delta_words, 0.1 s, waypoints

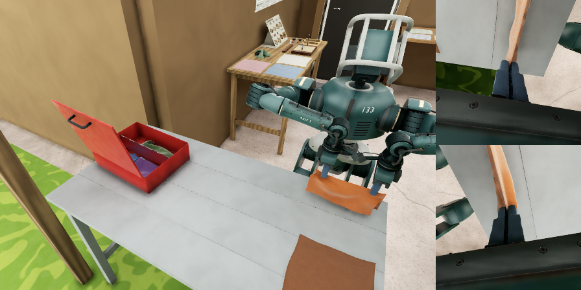R 395 687 712, 0 100 0, -53 0 -85, 2. L 538 687 620, -1 100 1, 54 0 84, 2. Base. Camera 833, -1 60 80, 100 2 0

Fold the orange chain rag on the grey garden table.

R left 40 down 10 away 30 tipaway 0 close 2 L left 40 down 10 away 30 tipaway 0
